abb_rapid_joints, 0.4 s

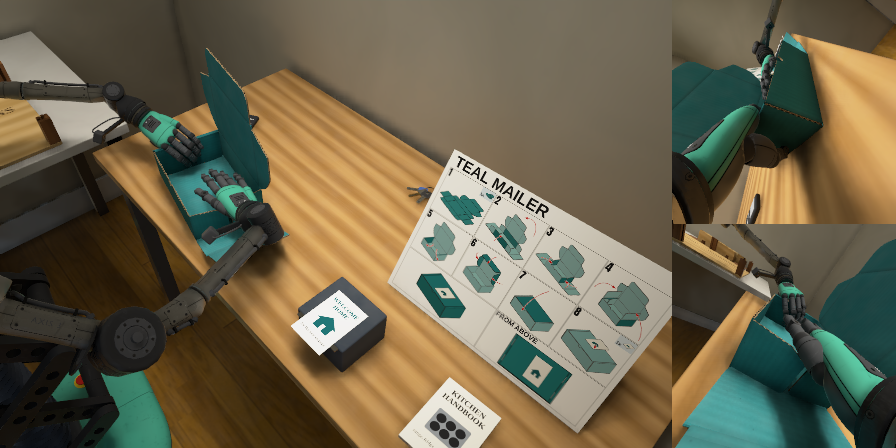R joints 53 28 -49 67 111 -66 -72, 534 -32 11, -10 46 -88, 12 89 45, 29, tips 56 104 74, 26 143 96, 4 153 102, -17 142 101, -40 123 85. L joints 43 60 -51 93 122 -38 -99, 547 190 20, 49 -27 -83, -6 94 -34, 4, tips 9 -44 123, 21 -60 123, 5 -65 124, -12 -70 122, -29 -83 109. Torso joints 230. Base. Camera 277 -841 848, 40 56 -73, 82 -57 0
T_ROB_R: MoveAbsJ [52.5,27.7,-48.8,67.5,111.1,-66.0,-71.9], vmax, fine, tool0;
T_ROB_R: g_MoveTo 29.1;
T_ROB_R: Set_thumb [55.6,104.1,74.2];
T_ROB_R: Set_index [26.4,143.4,96.4];
T_ROB_R: Set_middle [4.3,153.0,101.7];
T_ROB_R: Set_ring [-17.2,142.0,101.3];
T_ROB_R: Set_little [-39.9,123.0,84.9];
T_ROB_L: MoveAbsJ [43.2,59.9,-51.4,93.0,122.1,-37.6,-98.9], vmax, fine, tool0;
T_ROB_L: g_MoveTo 3.7;
T_ROB_L: Set_thumb [8.6,-44.0,122.5];
T_ROB_L: Set_index [21.4,-60.0,122.7];
T_ROB_L: Set_middle [4.6,-65.4,123.7];
T_ROB_L: Set_ring [-12.2,-70.4,121.6];
T_ROB_L: Set_little [-28.6,-82.6,108.8];
Set_torso [230.3];
Set_base [0.0,0.0,0.0];

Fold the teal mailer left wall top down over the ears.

T_ROB_R: MoveAbsJ [52.5,28.4,-48.8,68.9,111.0,-65.7,-70.1], vmax, fine, tool0;
T_ROB_R: g_MoveTo 29.6;
T_ROB_R: Set_index [26.3,143.4,96.3];
T_ROB_R: Set_middle [4.4,153.1,101.6];
T_ROB_R: Set_ring [-18.1,145.0,97.3];
T_ROB_R: Set_little [-39.7,122.2,85.5];
T_ROB_L: MoveAbsJ [41.6,59.2,-49.9,92.4,124.3,-38.4,-102.1], vmax, fine, tool0;
T_ROB_L: g_MoveTo 0.0;
T_ROB_L: Set_thumb [19.6,-79.5,101.7];
T_ROB_L: Set_index [20.7,-49.8,118.5];
T_ROB_L: Set_middle [4.6,-60.8,122.0];
T_ROB_L: Set_ring [-11.8,-64.9,120.0];
T_ROB_L: Set_little [-27.7,-78.1,109.6];
